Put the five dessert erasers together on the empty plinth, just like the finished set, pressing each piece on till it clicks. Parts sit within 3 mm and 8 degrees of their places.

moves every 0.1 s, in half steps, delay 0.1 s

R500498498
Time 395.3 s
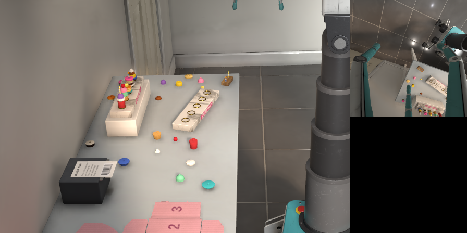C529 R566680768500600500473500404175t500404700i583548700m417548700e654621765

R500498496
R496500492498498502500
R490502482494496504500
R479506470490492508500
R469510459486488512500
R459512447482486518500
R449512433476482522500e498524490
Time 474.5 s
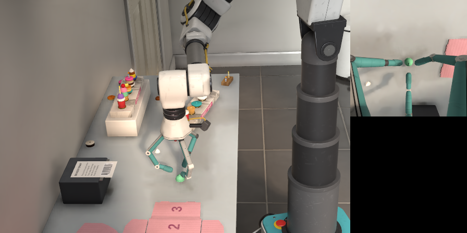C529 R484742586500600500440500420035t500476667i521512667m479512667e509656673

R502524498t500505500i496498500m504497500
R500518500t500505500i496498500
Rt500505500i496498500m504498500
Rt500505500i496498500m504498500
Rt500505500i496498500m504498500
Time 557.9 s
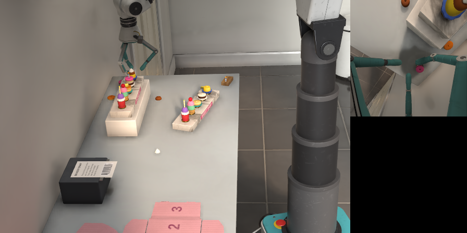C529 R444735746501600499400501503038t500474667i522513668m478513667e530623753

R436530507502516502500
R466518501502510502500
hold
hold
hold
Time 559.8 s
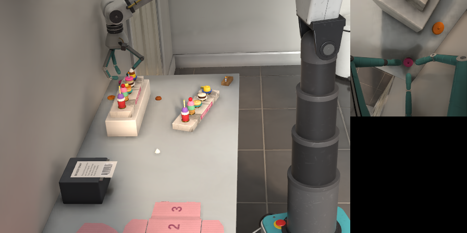C529 R433740748500600500401500512038t500474667i522513668m478513668e518630740

hold
R504514498
R506530498
R506538498
R506532498t500503500i497499500m503499500
R504522498t500505500i496498500m504498500
R504514498t500505500i496498500m504498500
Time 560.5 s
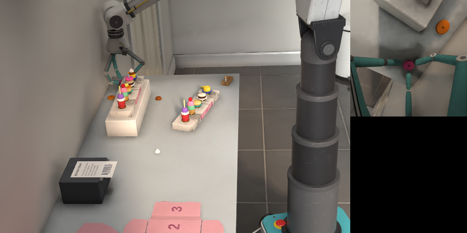C529 R433745748500600500401500512037t500475667i522512668m479512667e517633737

Rt500505500i496497500m504497500
Rt500505500i496497500m504497500
R504498496t500505500i496498500m504497500
Rt500501499i498499499m502499499
Rt500503497i495497497m505497497
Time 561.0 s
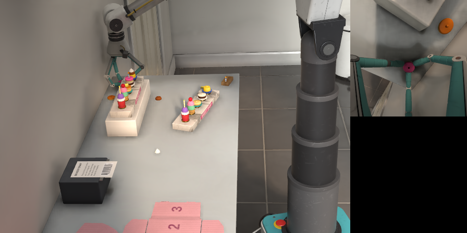C529 R433747748500600500401500513025t500482668i517510668m484509668e516634735

hold
R504490498
R506474498500498500500i496498498m504498498
R524456498500490500500
R554440495500478500500e554456577
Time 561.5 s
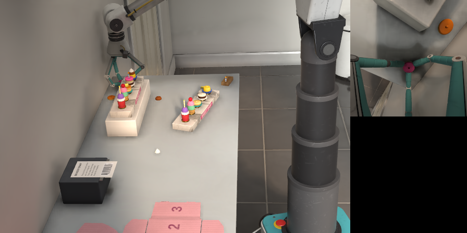C529 R433747748500600500401500512024t500482667i516509667m484509667e517633736

R590432486500466500500
R617432470500458500500
R631438453500454500500
R635444439500452498500
R635450429498450498500
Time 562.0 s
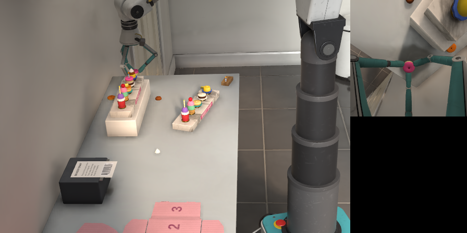C529 R451734744499600501401499488024t500482667i516509667m484509667e536619758

R633454423498450498500
R630458417498450498500
R628462411498450498500
R624466406498450498500
R620470402498450498500
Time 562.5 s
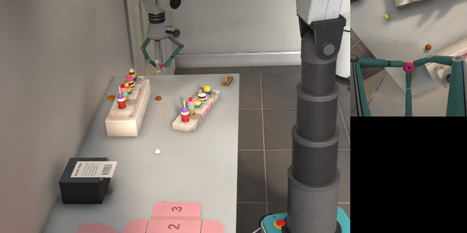C529 R474727730499600501409500458024t500482667i516509667m484509667e547609765

R616472398498450498500
R612474392500450498500
R604480388500452498500
R590488386500454500500
R570498399500460500500
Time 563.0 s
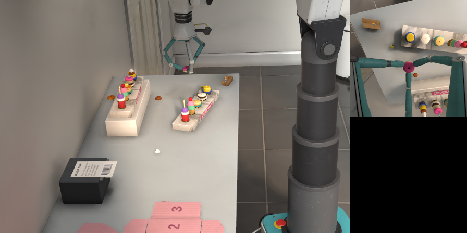C529 R497721710500600501429500430024t500482667i516509667m484509667e552605768

R546506419498470500500
R527508445498480498500
R513506470
R506502486
R502500494500498500500
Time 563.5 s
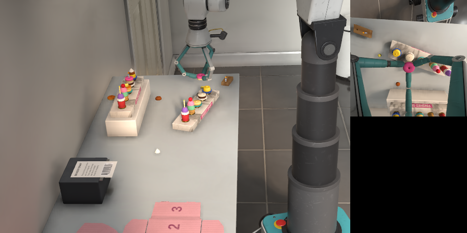C529 R506722695500600500445500417024t500482667i516509667m484509667e550612765

hold
hold
hold
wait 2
Rt500502500m505498497
hold
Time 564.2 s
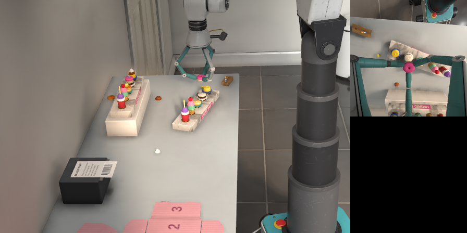C529 R506723695500600500445500416024t500482667i516509667m484509667e550613765

hold
hold
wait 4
Rt500503498m503498498
hold
hold
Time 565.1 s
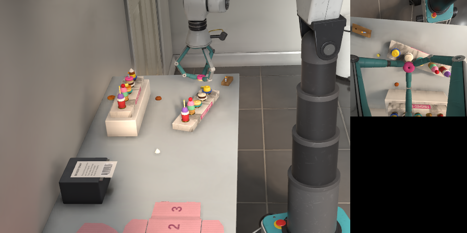C529 R506723695500600500445500416024t500482667i517509667m484509667e550613765

R502516500e496496500
R502534500
R502556500
R502566498
R504558500
